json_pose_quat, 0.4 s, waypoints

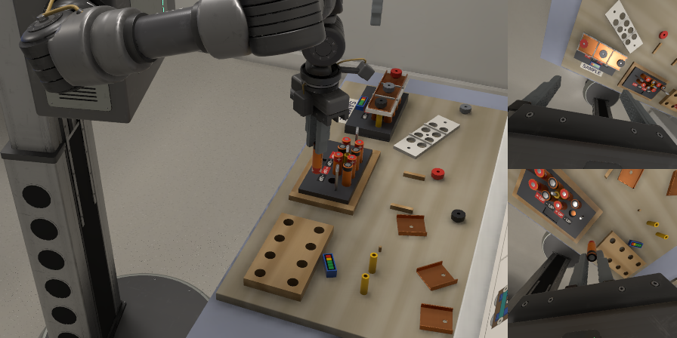R 459 -119 183, 0 -1 -100, 66 -75 0, 17. L 547 271 277, 0 0 -100, 0 -100 0, 110. Base. Camera 526 -1225 949, -13 79 -60, 99 16 -1
{"right": {"position": [0.459, -0.119, 0.183], "rotation": [0.003, 0.936, 0.351, -0.002], "gripper": 0.017}, "left": {"position": [0.547, 0.271, 0.277], "rotation": [0.000, -1.000, 0.000, 0.000], "gripper": 0.110}, "base": [0.000, 0.000, 0.000]}

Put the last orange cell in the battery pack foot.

{"right": {"position": [0.486, -0.043, 0.144], "rotation": [0.003, 0.960, 0.281, -0.001], "gripper": 0.012}}
